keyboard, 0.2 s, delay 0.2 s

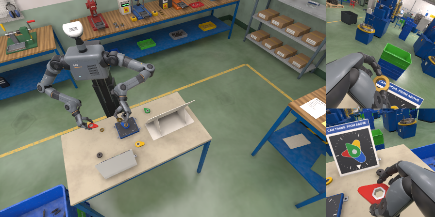R -647 1252 861, 68 73 5, -5 12 -99, 30, tips 17 16 123, 26 79 125, 6 45 64, -14 42 57. L -327 997 719, -48 58 -66, -85 -13 51, 19, tips 19 -21 108, 26 -70 109, 6 -45 67, -13 -42 59. Base. Camera 1415, -3 77 63, 100 4 0

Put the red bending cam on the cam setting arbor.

R> x15 L> x15 B -1 0 6.9
